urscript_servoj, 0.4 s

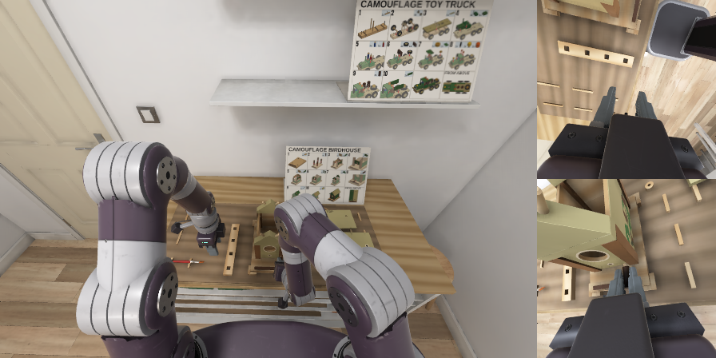R joints -31 36 50 112 12 -63 25, 386 -42 85, 68 19 -71, 3 -97 -23, 12. L joints 0 23 9 124 0 24 -90, 379 189 214, 0 0 -100, -100 -1 0, 36. Torso joints 782. Base. Camera 25 3 863, 73 1 -69, 2 -100 0
servoj([-0.5418, 0.6213, 0.8778, 1.9612, 0.2151, -1.0968, 0.4334]) # right
rq_move(223) # right
servoj([-0.0011, 0.3942, 0.1524, 2.1686, 0.0030, 0.4245, -1.5660]) # left
rq_move(156) # left
set_torso([0.782])
set_base([0.000, 0.000, 0.0000])

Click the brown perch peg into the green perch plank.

servoj([-0.6782, 0.6471, 0.8692, 1.8937, 0.2869, -1.0987, 0.5857]) # right
rq_move(254) # right
servoj([-0.0008, 0.3936, 0.1525, 2.1691, 0.0048, 0.4241, -1.5680]) # left
set_base([0.000, 0.000, 0.0001])
